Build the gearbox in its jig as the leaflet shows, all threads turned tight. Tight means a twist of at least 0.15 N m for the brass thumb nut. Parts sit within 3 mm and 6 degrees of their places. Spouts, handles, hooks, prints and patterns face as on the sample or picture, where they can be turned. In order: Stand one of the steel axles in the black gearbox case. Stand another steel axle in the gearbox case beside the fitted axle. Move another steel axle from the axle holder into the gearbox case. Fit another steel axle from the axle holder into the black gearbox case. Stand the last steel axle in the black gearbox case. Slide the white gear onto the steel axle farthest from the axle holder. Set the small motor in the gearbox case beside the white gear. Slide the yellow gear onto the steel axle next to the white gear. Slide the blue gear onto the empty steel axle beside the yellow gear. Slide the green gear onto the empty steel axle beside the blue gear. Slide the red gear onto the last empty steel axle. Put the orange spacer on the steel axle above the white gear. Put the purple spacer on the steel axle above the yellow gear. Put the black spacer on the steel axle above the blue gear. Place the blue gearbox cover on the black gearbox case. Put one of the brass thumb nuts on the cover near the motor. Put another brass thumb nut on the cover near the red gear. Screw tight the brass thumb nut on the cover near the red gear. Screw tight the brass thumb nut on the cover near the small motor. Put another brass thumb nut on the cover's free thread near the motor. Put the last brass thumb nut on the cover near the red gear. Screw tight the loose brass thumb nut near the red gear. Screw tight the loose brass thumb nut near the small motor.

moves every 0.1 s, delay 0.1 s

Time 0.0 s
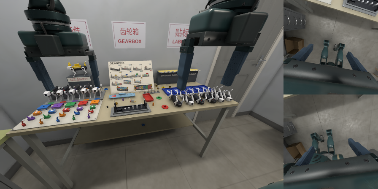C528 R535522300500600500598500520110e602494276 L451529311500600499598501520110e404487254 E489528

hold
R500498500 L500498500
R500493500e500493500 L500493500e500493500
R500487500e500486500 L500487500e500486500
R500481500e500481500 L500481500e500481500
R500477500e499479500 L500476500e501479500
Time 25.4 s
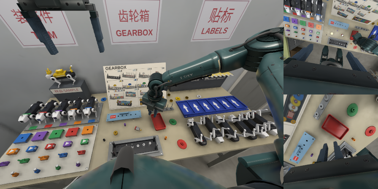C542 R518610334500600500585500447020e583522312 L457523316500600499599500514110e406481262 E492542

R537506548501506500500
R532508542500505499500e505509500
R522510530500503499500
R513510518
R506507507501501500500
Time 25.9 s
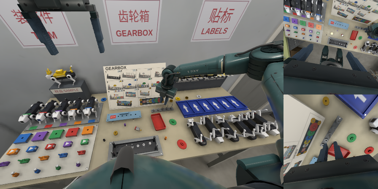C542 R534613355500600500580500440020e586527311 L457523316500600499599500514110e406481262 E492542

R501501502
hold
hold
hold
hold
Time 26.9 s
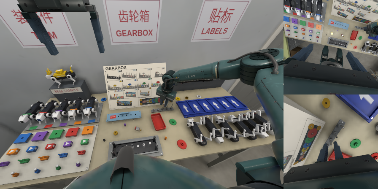C542 R535622357500600501580500439020e585532313 L457523316500600499599500514110e406482262 E492542

hold
R500500500
R500500500500499500480
hold
R500500500500500500500
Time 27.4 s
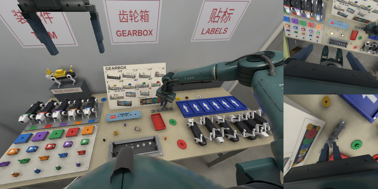C542 R535623357500600501580500440009e585533313 L457523316500600499599500514110e406481262 E492542

hold
hold
hold
R500489500
R498479498
R493476490500498500500
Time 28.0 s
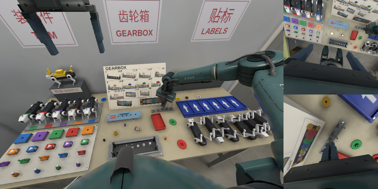C542 R535622357500600501580500440004e585532313 L457523316500600499599500514110e406481262 E492542

R486479480500497500500
R478483466500496500500e499482497
R470488454500494500500e495481498
R466492448499493500500e489486501
R465495447499494500500e483490504
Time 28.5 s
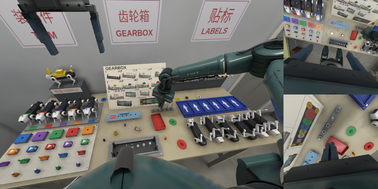C542 R526611343500600502584501445004e585523311 L457523316500600499599500514110e406481262 E492542

R465497447499494500500e479492506
R465498447500494501500e473491506
R465500448500494501500
R466502449499494500500
R468505452499495500500
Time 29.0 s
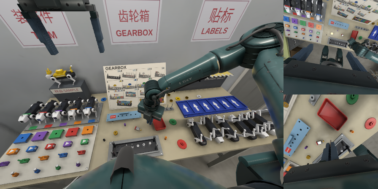C542 R505610311500600501590500457004e568518315 L457523316500600499599500514110e406481262 E492542

R473507459499495501500
R482509472
R490510484500498500500
R495506493
hold
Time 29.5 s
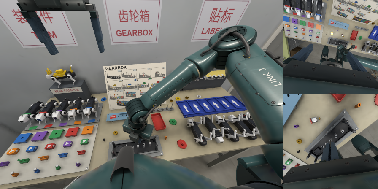C542 R495614294500600500593500463004e554520317 L457523316500600499599501514110e406481262 E492542

hold
hold
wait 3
R500502500
R500504500
R500505499
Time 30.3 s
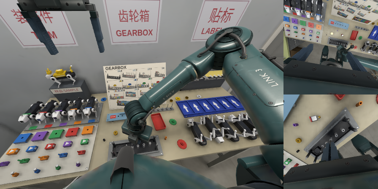C542 R494615294500600500593500463004e554521317 L457523316500600499599500514110e406481262 E492542

R500506499
R500506499
R500505500
R500505500
R501506500e496501500
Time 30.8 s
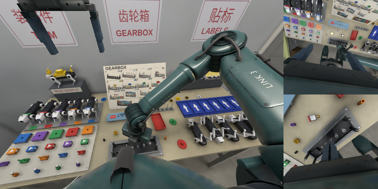C542 R494618294500600500593500463004e553523317 L457523316500600499599500514110e406481262 E492542

R501507500
R501507500
R501508500
R501509500
R500509500
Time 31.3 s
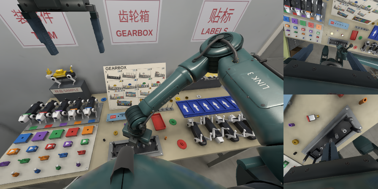C542 R494620294500600500593500463004e553524317 L457523316500600499599500514110e406481262 E492542

R500509500
R501508500
R501506500
hold
hold
R501506501
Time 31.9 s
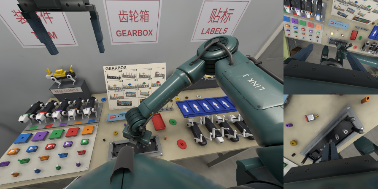C542 R494623294500600501593500463004e552525318 L457523316500600499599500514110e406481262 E492542

R501508501
hold
R501507500
R501503500
R501499500500500500510
hold
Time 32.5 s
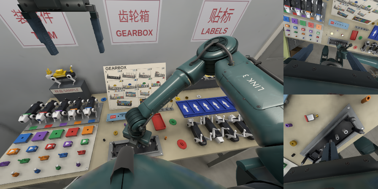C542 R494623294500600500593500463004e552525318 L457523316500600499599500514110e406481262 E492542

R500499500
hold
hold
hold
R500488500500500500506
R502478502
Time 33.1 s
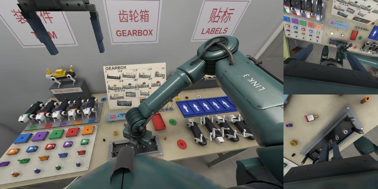C542 R494622294500600500593500463015e552525318 L457523316500600499599500514110e406481262 E492542

R508476511500502500500
R516480521500504500500
R527485535500505500500
R536490547500505499500
R540494552500506499500e545499490
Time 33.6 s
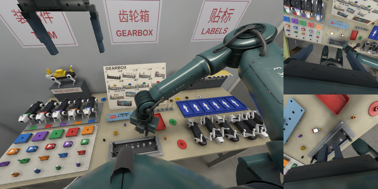C542 R503611306500600501590500457020e565519315 L457523316500600499599500514110e406481262 E492542

R541497553500506500500e541499488
R541499553500506500500
R541500553500506500500
R541501553500506499500e526517493
R541503553500506499500e521520495
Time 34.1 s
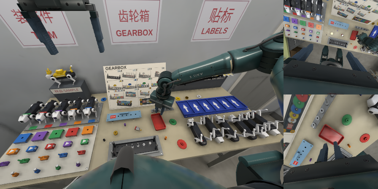C542 R525609335500600500585500447020e586520310 L457523316500600499599500514110e406481262 E492542

R538506549500506500500
R533508542501505500500
R523509530
R513510517501501499500
R505506508
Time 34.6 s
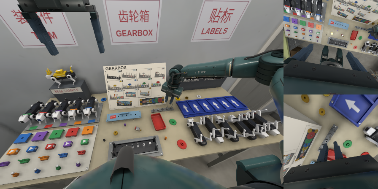C542 R542613357500600500580500440020e593529308 L457523316500600499599500514110e406481262 E492542

hold
hold
hold
hold
R500510501500501500500
R500520501
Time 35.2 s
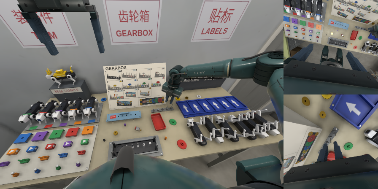C542 R543615358500600501580500440020e592530309 L457523316500600499599500514110e406482262 E492542

R500522500
R500517500
R500510500
hold
hold
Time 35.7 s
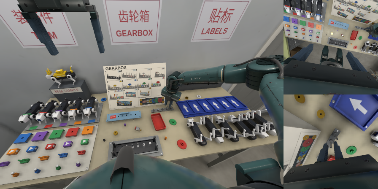C542 R543623359500600501580500439020e590535310 L457523316500600499599500514110e406481262 E492542

R499500500500500500480
hold
R500500500
hold
hold
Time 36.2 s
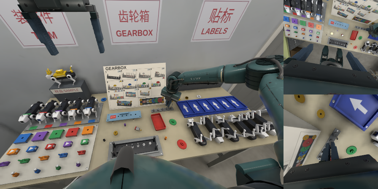C542 R543623359500600501580500439004e590535311 L457523316500600499599500514110e406481262 E492542

hold
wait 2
R500489500
R498478498500499500500
R493475490500498500500e505483495
R487478480500497500500e504483495
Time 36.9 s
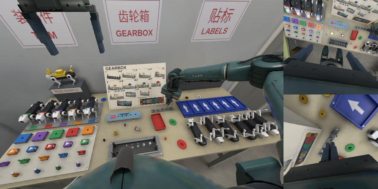C542 R542616357500600501580500441004e592531309 L457523316500600499599500514110e406482262 E492542

R477482466500495500500e502484496
R469486454499494500500e499486498
R466491448499494500500e493488501
R465494448500494500500e490490503
R464496448500494500500e484491506
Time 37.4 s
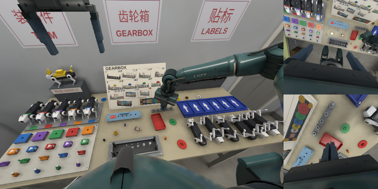C542 R526609333501600501586500449004e590523309 L457523316500600499599500514110e406481262 E492542

R464498447499494501500e476493509
R464500447499494501500e471493510
R464501448500494500500
R468504452500495500500
R473506459500495501500
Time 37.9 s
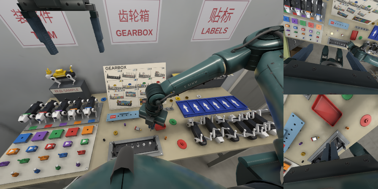C542 R507609304501600501591500459004e573520314 L457523316500600499599500514110e407481262 E492542

R481509472499497501500
R489509484499498500500
R495506493
hold
hold
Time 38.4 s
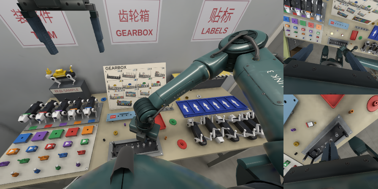C542 R502613296500600501593500463004e564522316 L457523316500600499599500514110e406481262 E492542

R500500500
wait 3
R500501500
R500503500
R500505499
R500506499
R500506499
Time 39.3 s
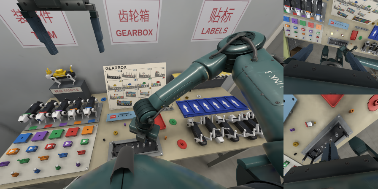C542 R502614295500600500593500463004e563523317 L457523316500600499599500514110e406481262 E492542

R500506500
R500506500
R500506500
R500506500
R500507500
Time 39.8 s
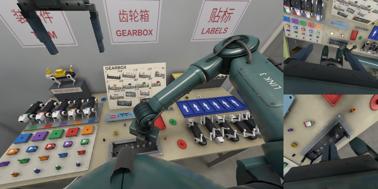C542 R502617295500600501593500463004e563525317 L457523316500600499599500514110e406481262 E492542

R500508500
R500509500
R500509500
R500508500
R500508500
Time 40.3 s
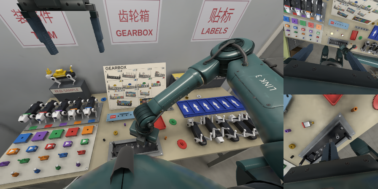C542 R501620295500600501593500462004e562527318 L457523316500600499599500514110e406481262 E492542

R500508500
R500509500
R500508500
hold
R500500500
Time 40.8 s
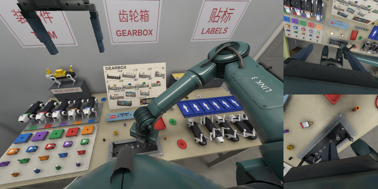C542 R501622295500600501593500463004e561529318 L457523316500600499599500514110e406481262 E492542

hold
hold
hold
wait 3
R500501500500500500510
hold
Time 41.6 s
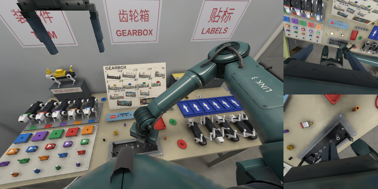C542 R502622295500600501593500463004e561529318 L457523316500600499599500514110e406481262 E492542

hold
R500500500
hold
hold
R500490500
R500481500
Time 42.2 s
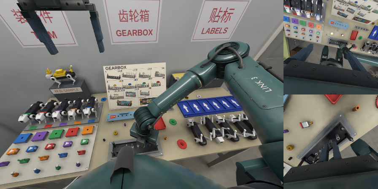C542 R502622295500600500593500462014e561529318 L457523316500600499599500514110e406481262 E492542

R500481500
R500487500
R500494500
R500498500
hold
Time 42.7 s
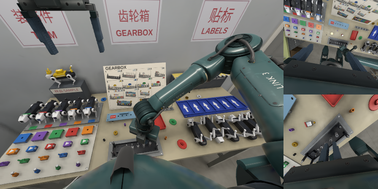C542 R502615295500600501593500463014e564524317 L457523316500600499599500514110e406481262 E492542

R500500500500500500486
hold
hold
hold
R499501500
R497501501
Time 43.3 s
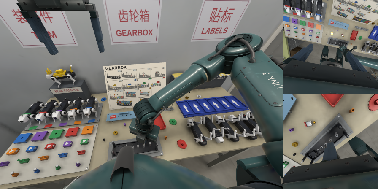C542 R502615295500600501593500463000e564524317 L457523316500600499599500514110e406481262 E492542

R496502501
R498504500
R500505500
R500505500
R500505500
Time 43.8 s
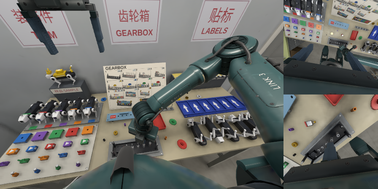C542 R501616295500600501593500462000e562525317 L457523316500600499599500514110e406481262 E492542

R500505500
R500505500
R500505500
R500506500
R500508500
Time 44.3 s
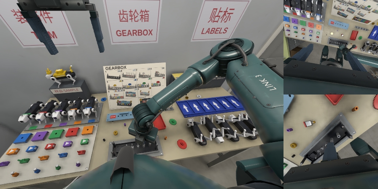C542 R500619296500600501593500463000e561527318 L457523316500600499599500514110e406481262 E492542

R500510500
R500512500
R500513500
hold
R500513500499500501500
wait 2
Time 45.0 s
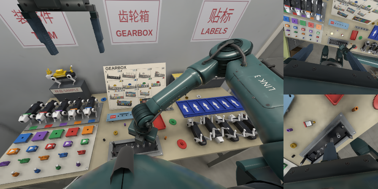C542 R500619296501600501593500463000e561527318 L457523316500600499599500514110e406482262 E492542

R500502500
R501491501499500500520
R504482504500501500500
R508478509500502501500
R518483523500503501500e529486492
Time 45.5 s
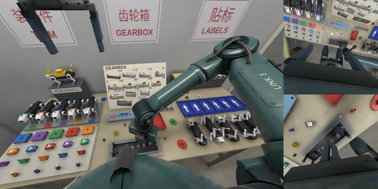C542 R502613297500600500592500462015e566523316 L457523316500600499599500514110e407481262 E492542

R529488537500505500500
R536492545500506500500
R539496547500505500500
R540499548500505499500
R539500548500506499500
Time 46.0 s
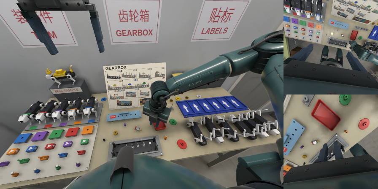C542 R519609318499600500589501454020e588522309 L457523316500600499599500514110e406481262 E492542

R539501548500506500500
R538503548500505500500e518506491
R538504548501505499500e510505495
R537504547501505499500e507507497
R535507542500505500500e503509500
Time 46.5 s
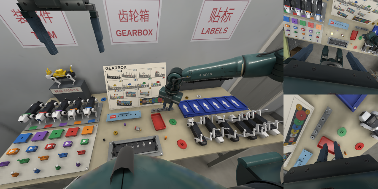C542 R539609345500600500583500444020e597526305 L457523316500600499599500514110e406481262 E492542

R529509536500504500500
R520510525501503500500
R511509514
R505506506
hold
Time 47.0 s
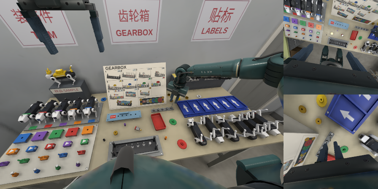C542 R551613359499600500580501440020e597530306 L457523316500600499599500514110e406481262 E492542

hold
hold
hold
R499510500
R499520499
R500522499
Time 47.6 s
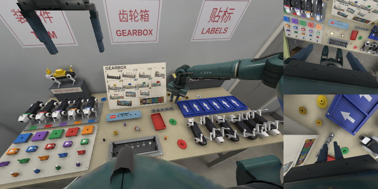C542 R551617359499600501580501440020e596532307 L457523316500600499599500514110e406481262 E492542

R500518500
R500510500
hold
hold
R500500500500500500480
hold
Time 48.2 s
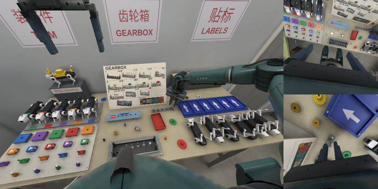C542 R551623359499600501580501440020e595534308 L457523316500600499599500514110e406481262 E492542

hold
hold
hold
hold
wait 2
R500486500
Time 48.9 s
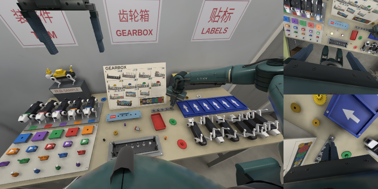C542 R551623359499600501580501440004e595534308 L457523316500600499599500514110e406481262 E492542

R499471499
R496457494500498500500
R491451487500497500500e507474491
R484454477500496499500
R477464466499495499500
